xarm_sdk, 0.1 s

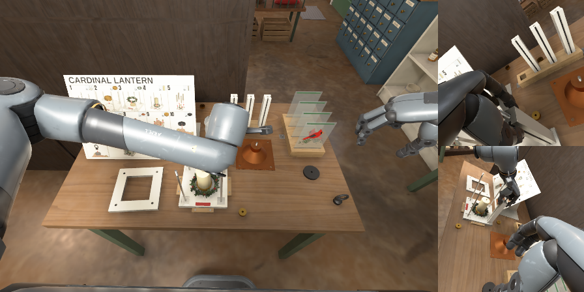R 385 -330 1168, 0 1 -100, 50 86 0, 56, tips 17 10 123, 27 83 125, 6 83 125, -13 40 67. L 496 0 1023, 0 2 -100, -97 -23 -1, 12, tips 17 -27 123, 25 -65 125, 6 -45 64, -14 -43 57. Base. Head 1 53. Camera 124 1 1497, 60 1 -80, 2 -100 0
right.set_servo_cartesian([384.6, -330.5, 1167.7, 179.7, -0.2, 149.8])
right.set_gripper_position(499)
right.move_thumb(16.6, 10.3, 123.5)
right.move_index(26.9, 83.0, 124.6)
right.move_middle(5.6, 83.2, 124.6)
right.move_ring(-13.1, 40.3, 66.6)
left.set_servo_cartesian([496.3, -0.4, 1022.8, -179.7, 0.9, -76.7])
left.set_gripper_position(107)
left.move_thumb(16.8, -26.6, 123.2)
left.move_index(25.2, -65.2, 124.9)
left.move_middle(5.6, -45.1, 63.8)
left.move_ring(-13.6, -43.0, 56.7)
base.move(0.0, 0.0, 0.0)
head.move(0.9, 52.8)

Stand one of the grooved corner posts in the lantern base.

right.set_servo_cartesian([384.7, -330.5, 1167.6, 179.7, -0.2, 149.8])
right.set_gripper_position(503)
right.move_thumb(16.7, 10.4, 123.5)
right.move_index(26.9, 83.2, 124.6)
right.move_ring(-13.3, 40.3, 66.4)
left.set_servo_cartesian([496.4, -0.5, 1029.9, -179.7, 1.0, -76.7])
left.set_gripper_position(176)
left.move_thumb(17.3, -20.6, 123.2)
left.move_index(26.2, -71.2, 124.9)
left.move_middle(5.6, -44.6, 67.3)
left.move_ring(-13.6, -42.0, 59.7)
